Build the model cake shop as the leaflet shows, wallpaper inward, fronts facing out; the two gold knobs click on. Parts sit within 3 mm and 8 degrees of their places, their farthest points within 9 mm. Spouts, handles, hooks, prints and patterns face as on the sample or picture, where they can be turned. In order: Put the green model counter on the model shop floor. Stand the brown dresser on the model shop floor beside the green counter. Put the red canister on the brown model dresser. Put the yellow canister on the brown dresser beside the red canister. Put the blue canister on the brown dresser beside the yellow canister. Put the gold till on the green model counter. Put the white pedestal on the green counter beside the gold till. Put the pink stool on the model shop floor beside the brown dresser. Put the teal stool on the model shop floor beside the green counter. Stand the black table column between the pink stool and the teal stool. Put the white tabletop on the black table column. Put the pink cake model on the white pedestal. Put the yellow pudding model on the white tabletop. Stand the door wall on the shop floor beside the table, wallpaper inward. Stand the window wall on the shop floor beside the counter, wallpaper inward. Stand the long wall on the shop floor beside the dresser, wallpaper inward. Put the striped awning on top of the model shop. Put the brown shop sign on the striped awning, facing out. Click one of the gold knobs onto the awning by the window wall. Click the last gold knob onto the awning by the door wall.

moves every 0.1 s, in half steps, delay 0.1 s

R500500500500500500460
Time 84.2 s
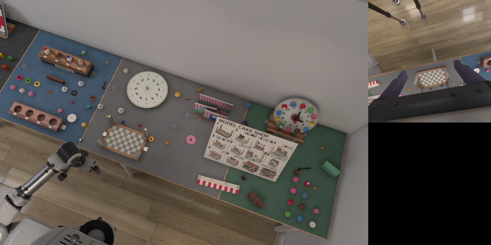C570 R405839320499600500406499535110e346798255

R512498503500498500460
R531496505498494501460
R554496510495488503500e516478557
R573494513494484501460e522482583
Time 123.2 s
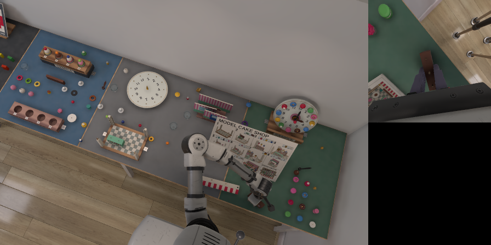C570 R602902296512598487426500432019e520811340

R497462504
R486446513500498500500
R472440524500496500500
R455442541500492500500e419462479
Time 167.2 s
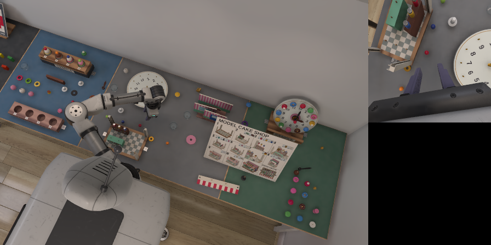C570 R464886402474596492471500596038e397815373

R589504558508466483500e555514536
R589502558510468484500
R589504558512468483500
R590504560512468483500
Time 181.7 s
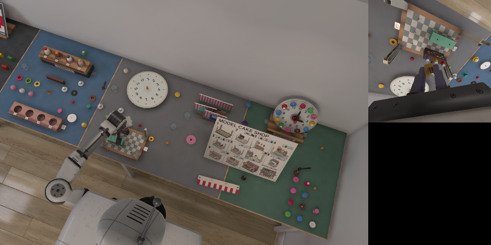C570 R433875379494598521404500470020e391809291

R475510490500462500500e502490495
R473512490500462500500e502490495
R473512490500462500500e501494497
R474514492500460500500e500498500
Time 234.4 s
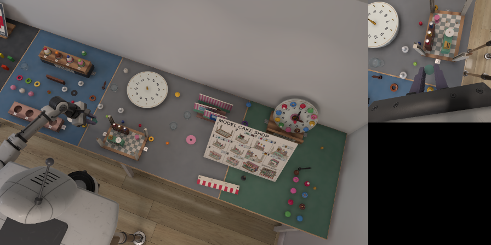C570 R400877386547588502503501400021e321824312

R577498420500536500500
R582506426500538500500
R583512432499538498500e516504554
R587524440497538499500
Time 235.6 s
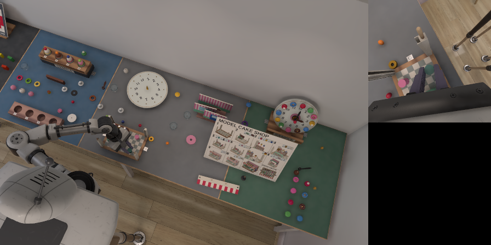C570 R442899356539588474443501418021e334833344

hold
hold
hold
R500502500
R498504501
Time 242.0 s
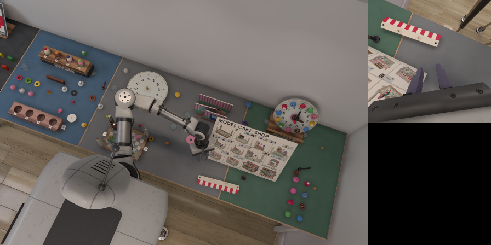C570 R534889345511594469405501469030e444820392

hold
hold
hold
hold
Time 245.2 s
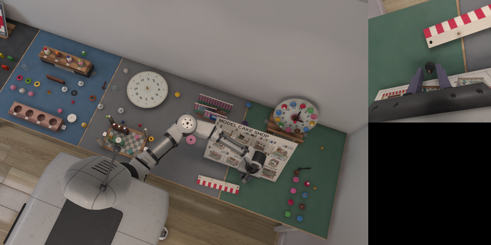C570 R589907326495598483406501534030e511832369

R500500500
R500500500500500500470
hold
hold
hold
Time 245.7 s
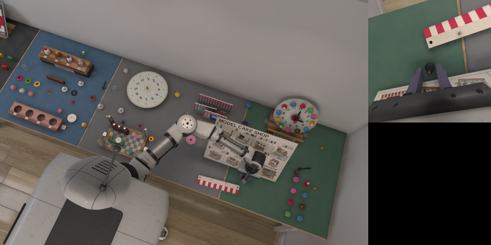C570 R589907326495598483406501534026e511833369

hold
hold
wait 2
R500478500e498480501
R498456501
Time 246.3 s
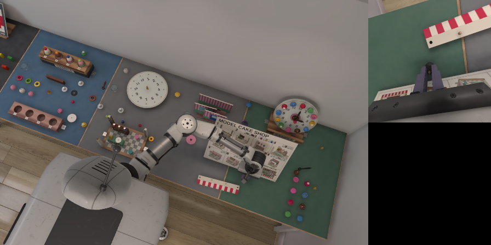C570 R589907326495598483406501534011e511833369

R495432504
R484428508
R453438522e458458533
R418466538e428470554
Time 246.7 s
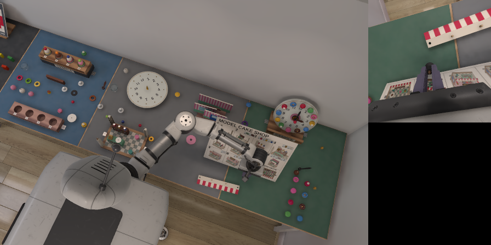C570 R588895327495598483406501534011e509826370

R399484547e411476559
R394494547e403482557
R392498544
R393498541
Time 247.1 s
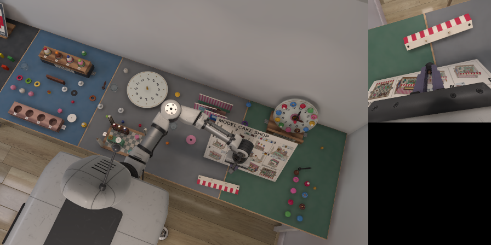C570 R569890335495599484406501534011e491820382

R392500542e393488537
R391500540e390486529
R390500538e391492522
R391500536e388494515
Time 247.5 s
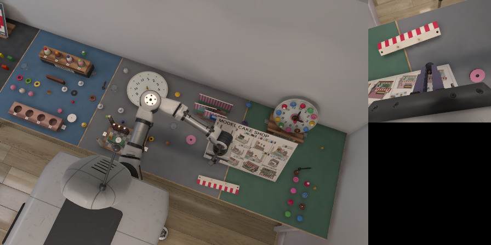C570 R546890344495599484406501534011e469817390

R391500536e382490507
R391502536e382492498
R390500534e380492490
R392500533e379492482
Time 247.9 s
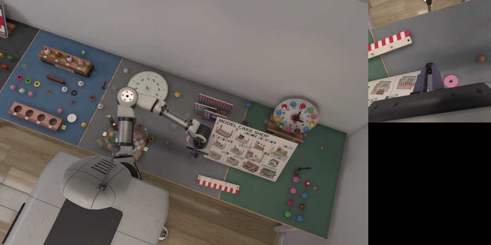C570 R523890351495599484406501534011e444816392

R391500531e378492471
R390500529e376492461
R388500526e380494450
R388500524e379494440
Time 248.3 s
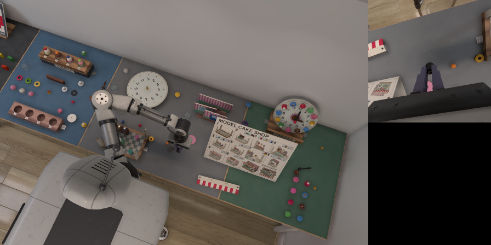C570 R501890357495599484406501534011e418814386

R388502524e383494429
R387502522e388492417
R386502520
R387500518
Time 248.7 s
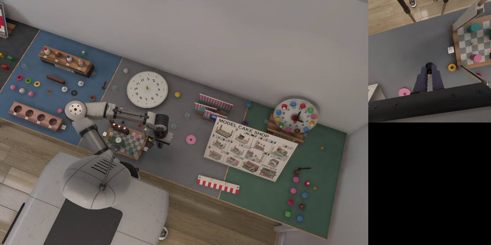C570 R477890362495599484406501534011e392813371

R387502518
R390508514e426494393
R410522511
R435536508
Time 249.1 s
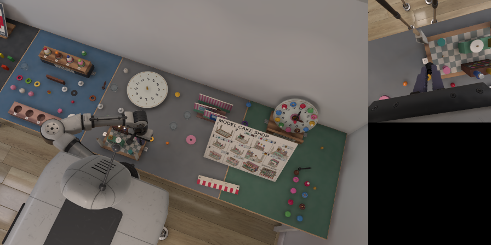C570 R454891365495599484406501534011e373813349

R467544505
R487540501
R500524500
hold
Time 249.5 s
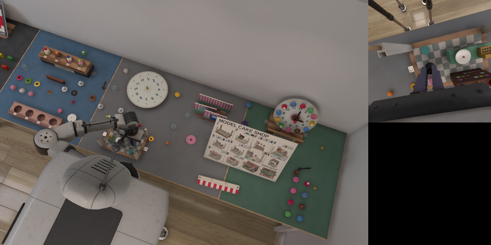C570 R445899366495599484406501534011e369817342

hold
hold
R500502500
R502506499
R501508497
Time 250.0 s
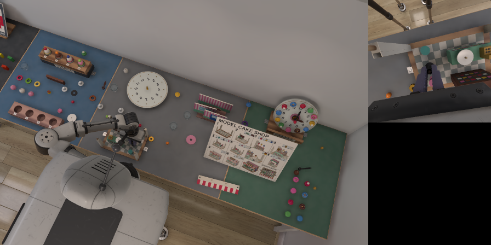C570 R445900366495599484406500534011e369817342

R501510497
R500510500
R500510500
R500510500
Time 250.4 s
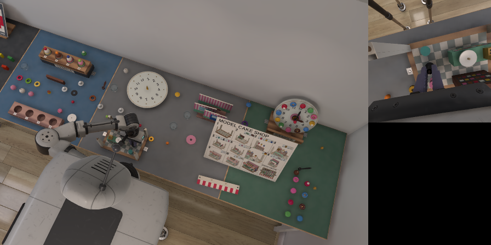C570 R445902366495599484406500534011e369818343

R500512500
R501512502
R500512500
R500512500
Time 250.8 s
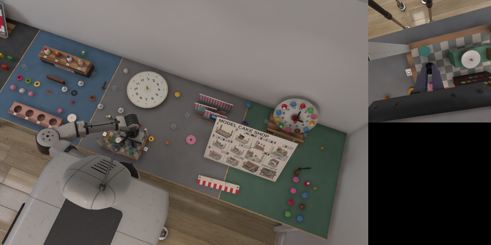C570 R446904366495599484406500534011e369820343

R500500500
hold
hold
hold
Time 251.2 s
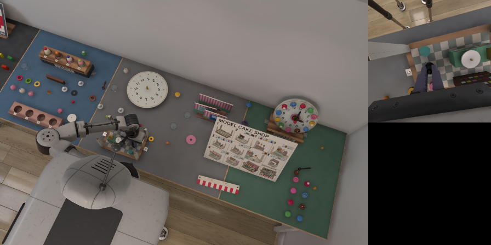C570 R446904366495599484406500534011e369820343

hold
hold
R500500500500500500512
hold
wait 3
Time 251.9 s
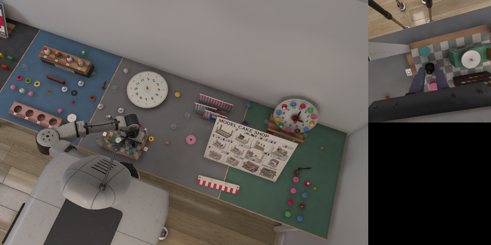C570 R446904366495599484406501534023e369820343

R500484500
R500464500
R495440503498498501500
R487426506498494501540
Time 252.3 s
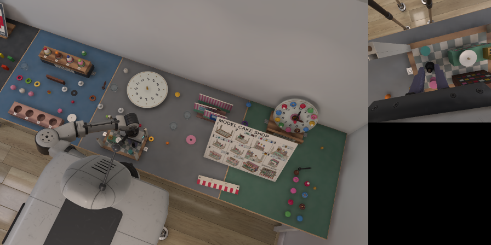C570 R445900366495599484406500534023e369818342

R468420513498484501540
R448422520498474501540e486456436
R433434527496466500540e483466431
R428450529496464500534e486476436
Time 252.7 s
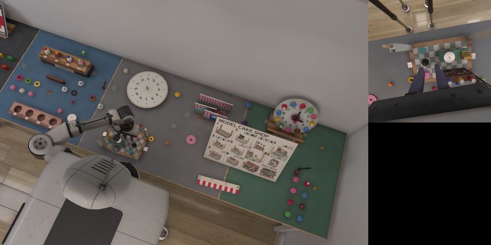C570 R439885368495598483403500524032e367810333

R423464529494462501500e491482447
R424472531496462500500
R424478531496462500500
R426484530496462502500
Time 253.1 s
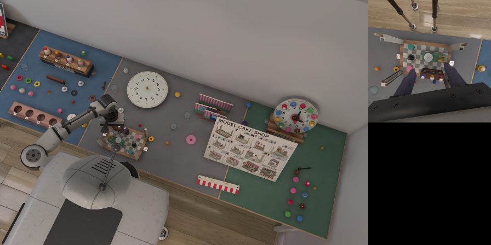C570 R424876375501598479400500497066e364806321

R426490530496462500500
R426492530496464500500e499496483
R426496530496464500500e499496487
R426498530496462500500e498500492
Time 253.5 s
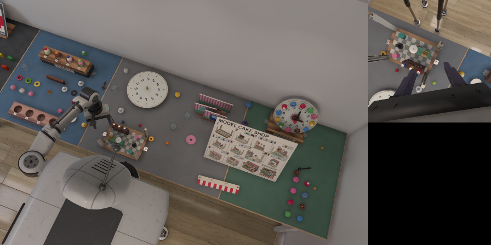C570 R408873381508597477405501470066e363806316

R427504532497462499500e497506495
R427506532497464499500
R427510532497464499500
R427512532497462499500
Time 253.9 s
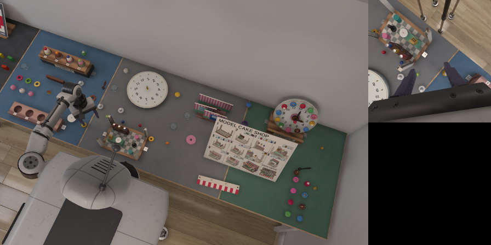C570 R393874388515596477416500446066e363807315

R427516532496462497500e498518514
R427520532496464497500e499518516
R427528532497464499500e499522521
R428534534499462498500e499526521
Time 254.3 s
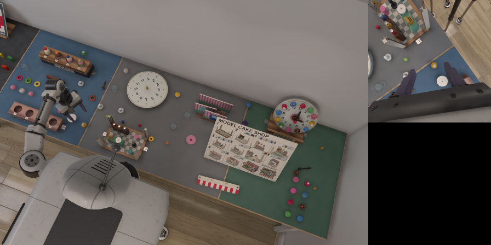C570 R378877394524595479434500425066e362811318

R428548534499462498500
R429558533499464498500
R442568527499472498500
R458570520499478498500
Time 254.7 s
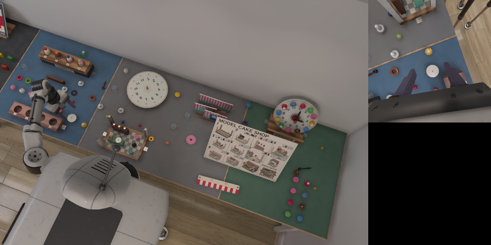C570 R362886402530594485456500410066e362819323

R476562511500488500500e501534517
R489548505e502520508
R496526502501498502500
R500510500
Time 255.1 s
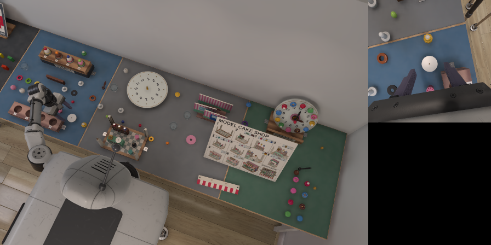C570 R356899404533594488466500406066e362826327

hold
hold
R503518501
R505536502502500499500
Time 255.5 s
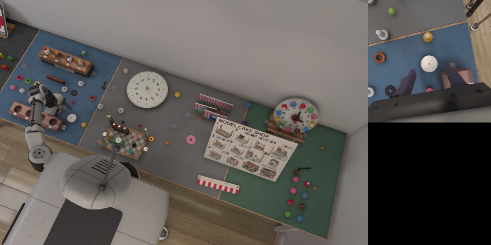C570 R356900404533594489467500406066e362827327

R509544500
R509538496
R509528496
R507518497
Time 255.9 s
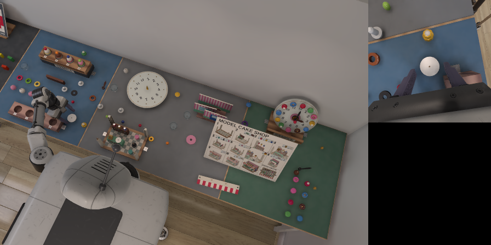C570 R358908404533594489467501406066e362832327

hold
R500504500
hold
R501500502500502500475
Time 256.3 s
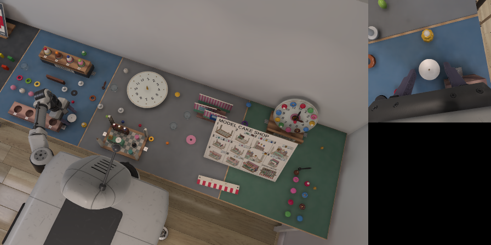C570 R359910404533594489467501406066e362833326

hold
R500500500500500500500
hold
hold
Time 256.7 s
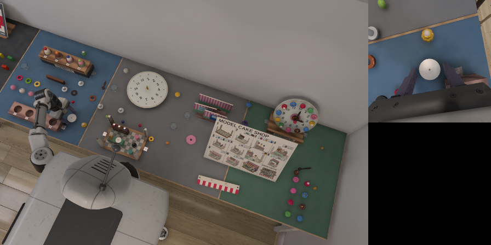C570 R359910404533594489466501406054e362833327

hold
hold
hold
R500480500500500500490e499484498
R502458499e498472496
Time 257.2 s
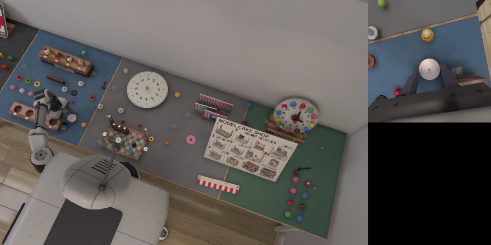C570 R359910404533594489466501406048e362833327

R507436497500502500500e498462490
R516424492500504500500e497458484
R531416486500508500500e497452475
R548414480500512500500e498448472
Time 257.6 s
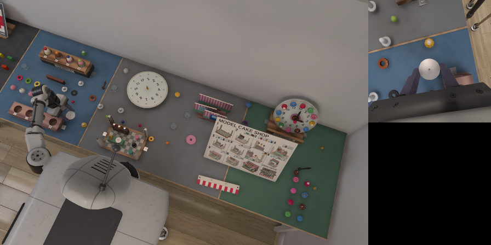C570 R361896403532594489465501406048e361826324

R564422472499516498500e500448471
R573432468499520498500e502452471
R582444464499522498500e503460472
R589454463499522498500e503466474
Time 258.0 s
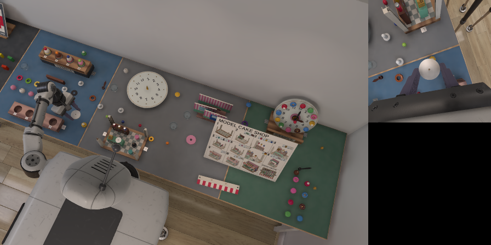C570 R375881397530594485453501412048e361815318

R592462461499522498500e503472479
R594472460499524498500e503476483
R595480458499526498500e504480489
R596486460499526498500
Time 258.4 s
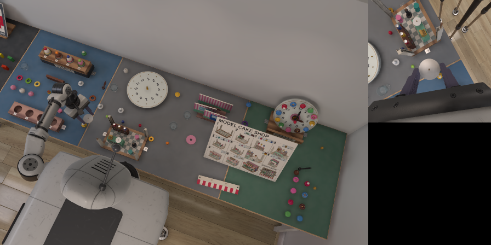C570 R394873388527594480439501421048e362808313

R598492459500524500500
R598498459500524500500e505488511
R598506459499526498500e505492520
R596514460499526498500e505500529
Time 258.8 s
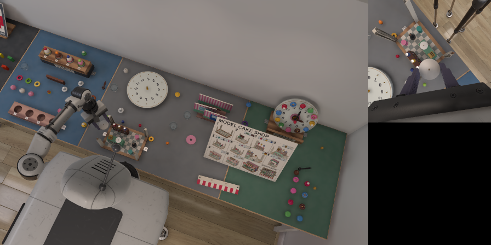C570 R414872379523594475425500433048e363805313

R594524460499524498500e504506538
R592532461499524498500e507508548
R587544464499522498500
R578556468500520500500
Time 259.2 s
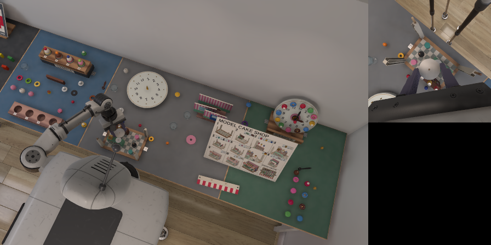C570 R433878371518594471415501448048e364806321

R561564474500516500500
R543564482500512500500
R523556492
R509542496502502499500
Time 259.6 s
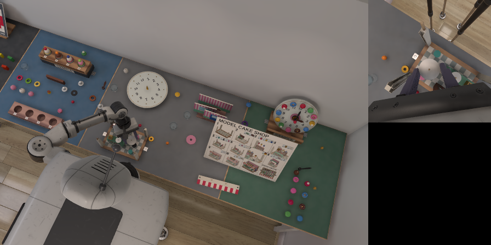C570 R445891366515594469410500457048e366812333

R502522499e499508503
Re500496500
R500500500
hold
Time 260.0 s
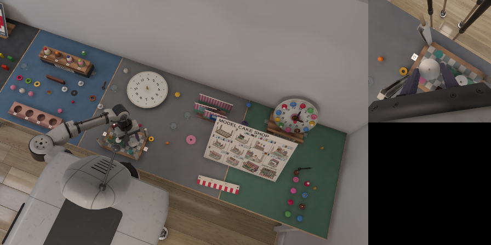C570 R446895366516594470409501458048e366814335

hold
R500502500
R501506502
R501510502
R498510501
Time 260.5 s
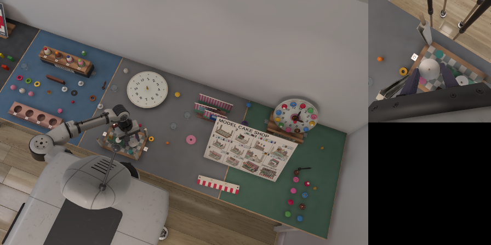C570 R446896366516594470409501458048e366814335

R499510498
R499510498
R500512500
R500512500
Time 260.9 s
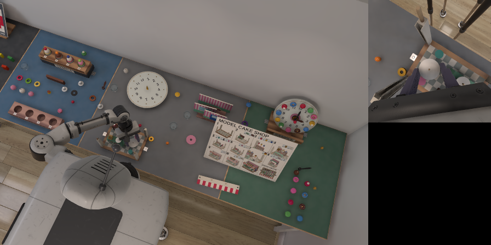C570 R446898366516594470409501458048e366816335

R500512500
R500512500
R500514500
R500500500
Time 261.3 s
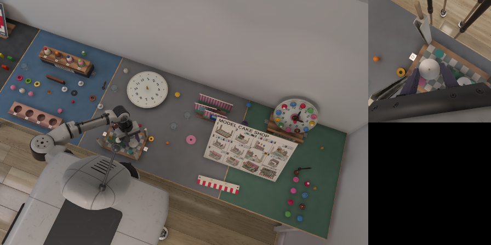C570 R446899366516594470409501458048e366817336

hold
hold
R500500500500500500500
hold
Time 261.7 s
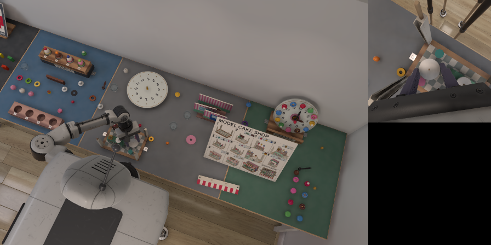C570 R446899366516594470409501458048e366817336

hold
R500500500500500500511
hold
hold
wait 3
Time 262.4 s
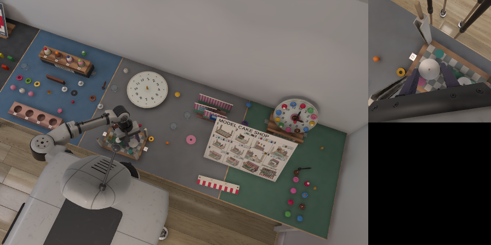C570 R446899366516594469409501458058e366817336

R500498500
R500480500
R500456500
R493432503
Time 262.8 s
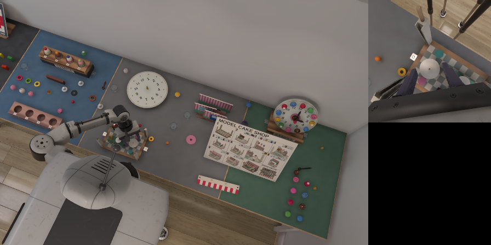C570 R446896366515594470409501458059e366816335

R482422508500498500482
R451430523501496502500e496460458
R422446536503494501500
R402464546504494503500
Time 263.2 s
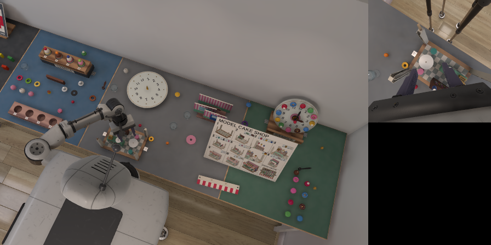C570 R439882369515594471410500456051e365809329

R397480548504494503500
R395492549504492503500e494500468
R393498550504492503500e495500476
R393502550504492505500e495506485
